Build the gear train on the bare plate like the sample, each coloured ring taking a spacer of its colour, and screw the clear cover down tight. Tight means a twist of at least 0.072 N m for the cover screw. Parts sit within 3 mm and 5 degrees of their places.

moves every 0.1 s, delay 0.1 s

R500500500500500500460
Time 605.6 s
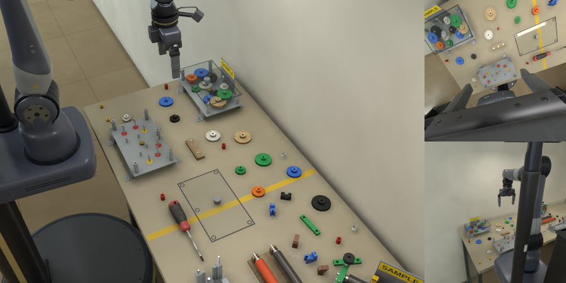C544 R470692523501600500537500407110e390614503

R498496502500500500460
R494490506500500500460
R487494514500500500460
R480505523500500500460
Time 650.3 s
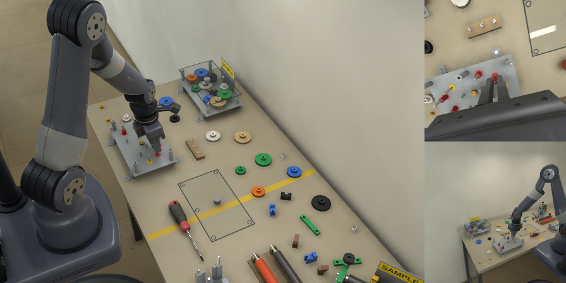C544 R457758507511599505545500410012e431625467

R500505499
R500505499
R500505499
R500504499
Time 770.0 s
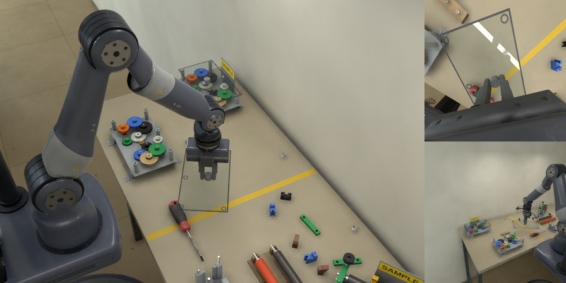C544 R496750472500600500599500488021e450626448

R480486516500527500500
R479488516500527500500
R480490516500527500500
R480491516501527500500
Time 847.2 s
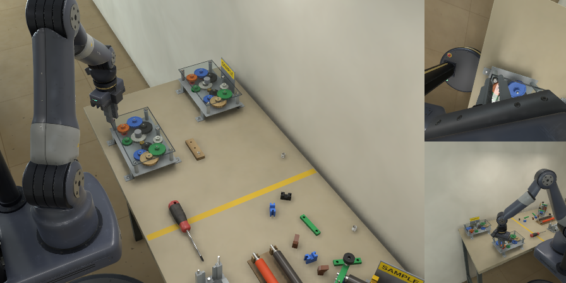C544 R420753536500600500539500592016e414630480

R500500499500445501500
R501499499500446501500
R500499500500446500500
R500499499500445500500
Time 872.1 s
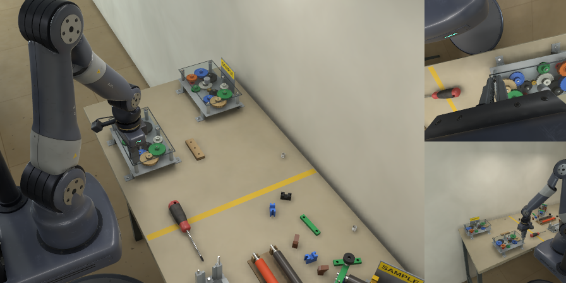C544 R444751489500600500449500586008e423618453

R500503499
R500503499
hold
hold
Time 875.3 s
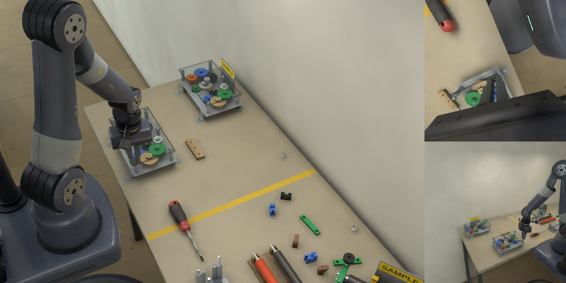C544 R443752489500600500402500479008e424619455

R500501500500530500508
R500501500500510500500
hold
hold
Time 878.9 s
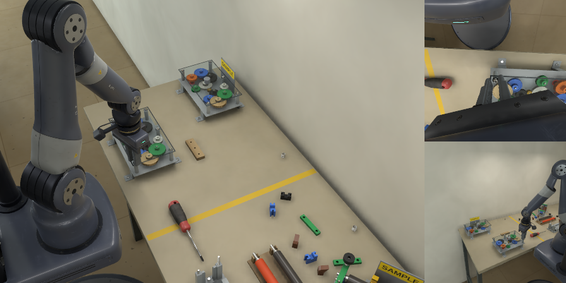C544 R443753489500600500427500568016e424619455

R500500499500500500484
hold
hold
R501499499
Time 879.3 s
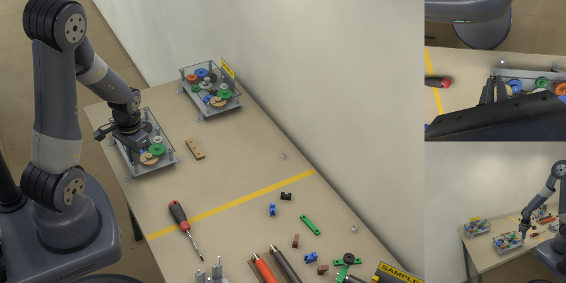C544 R443753489500600500426500568008e424619455

hold
hold
R501499499500523500500
R501499499500546500500
R501499499500555499500
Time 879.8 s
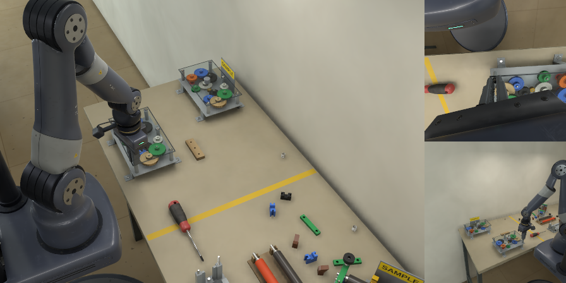C544 R443753489500600500444500583008e424619455

R501499499500555499500
R501499499500555499500
R501499499499555500500
R501499498499556500500
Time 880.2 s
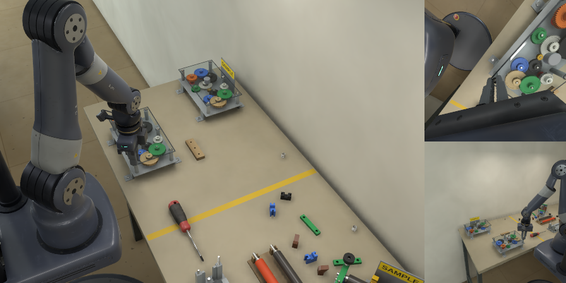C544 R443753489500600500523500597008e424619455

R501499498500555499500
R501499498500555499500
R501499498499555500500
R501499498499556500500
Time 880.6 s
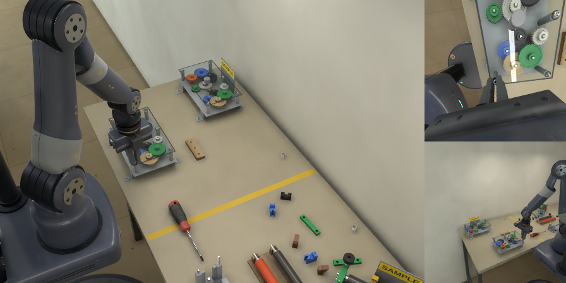C544 R443753490500600501587500549008e424619455

R501499498499555500500
R500499498500555500500
R500499498500556499500
R500499498499555499500
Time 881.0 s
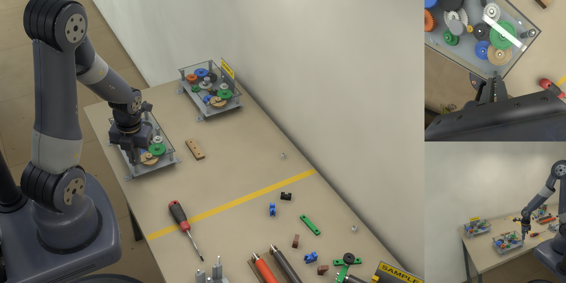C544 R444753490500600501595500468008e425619455

R500499498499555500500
R500499498500555500500
R500499498500555500500
R500499498500554500500
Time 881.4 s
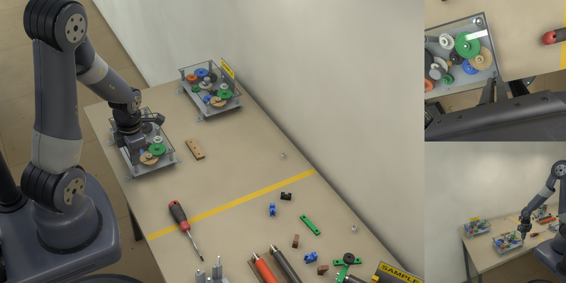C544 R444753489500600500540500408008e424619455

R500499498500554500500
R500499498500555500500
R500499499499555500500
R500499499499554500500
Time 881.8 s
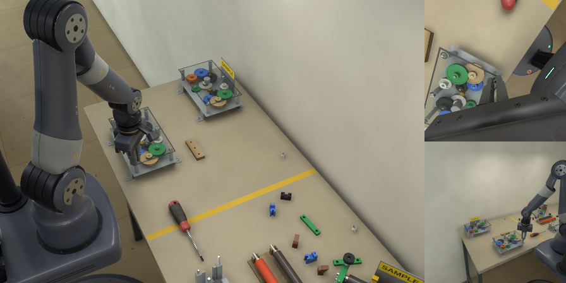C544 R444753489500600500460500409008e425619455

R500499499500554499500
R500499499500555499500
R500499499500555499500
R500499499500555499500
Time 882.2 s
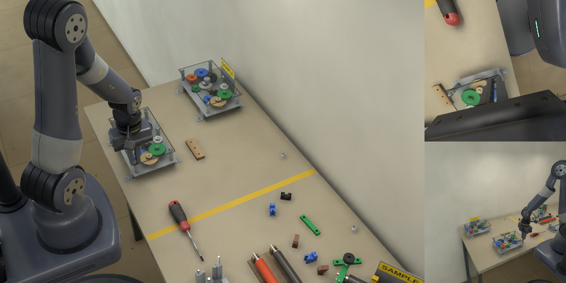C544 R444753489500600500405500468008e425619455

R500499499500550500510
R500499499500532500508
hold
hold
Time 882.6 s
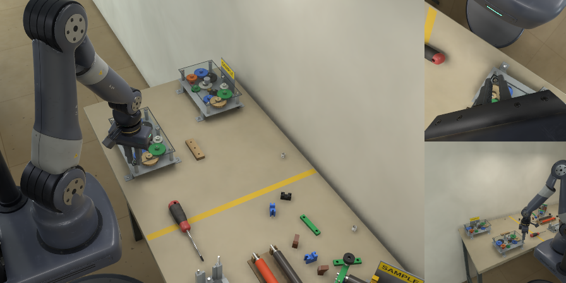C544 R443753489500600500403500526016e424619455

R500500500500500500500
hold
hold
hold
R500500499500477500500
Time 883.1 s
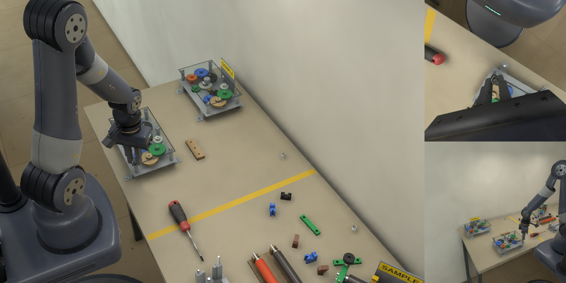C544 R443753489500600500404500526016e424619455

R500500499500454500500
R500499499500446500500
R500499499500446501500
R500500499500445501500
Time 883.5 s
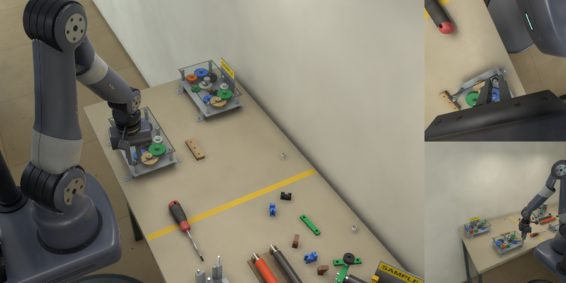C544 R443753489500600500407500463016e424619455

R501500499501445501500
R500499499501445501500
R500499499500446500500
R500500499500446500500
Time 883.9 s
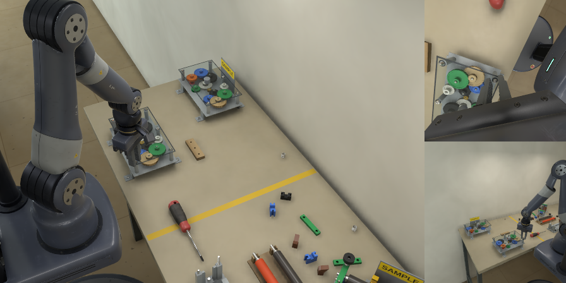C544 R443753489500600500465500406016e424619455

R500500500500446501500
R500500499500445501500
R500499499501446500500
R500499499501446500500
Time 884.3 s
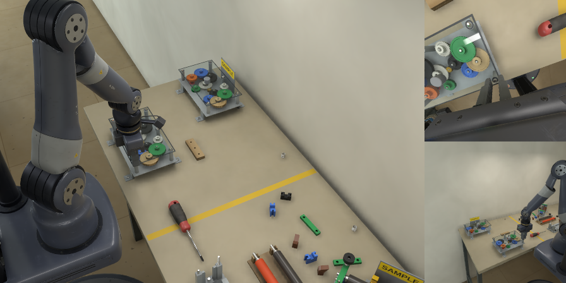C544 R443753489500600500545500411016e424619455

R501500499500446501500
R501500500500445501500
R500499500500445500500
R500499499500445500500
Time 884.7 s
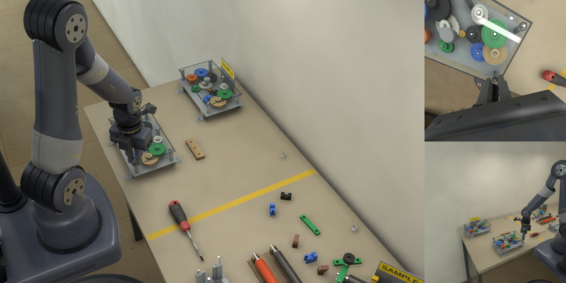C544 R444753489500600500596500473016e425619455

R500500499500445500500
R500500499500445501500
R500500499500446501500
R500499499501446500500
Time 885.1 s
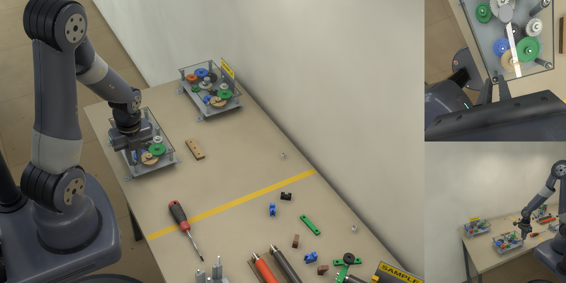C544 R443753489500600499585500553016e424619455

R500499499501445500500
R500499499500445500500
R500500500500446501500
R500500500500445501500
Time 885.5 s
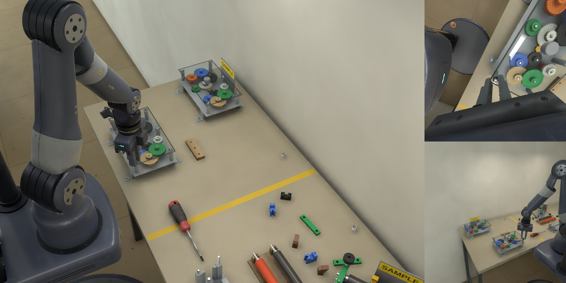C544 R443753489500600500519500598016e424619455

R501500499500445500500
R500500499501446500500
R500499499501450501500
R500499499500469500500
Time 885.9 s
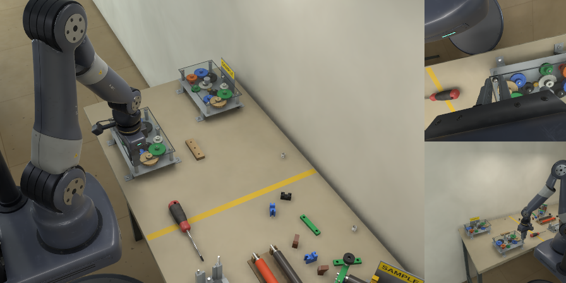C544 R443753489500600500441500581016e424619455

R500500499500489500500
R500500499
R501500499500500500484
hold
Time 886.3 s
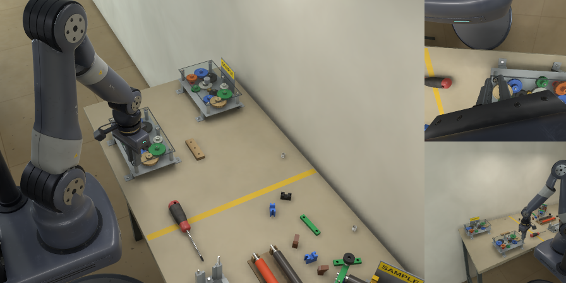C544 R444753489500600500427500568016e424619455

R500499500
hold
hold
hold
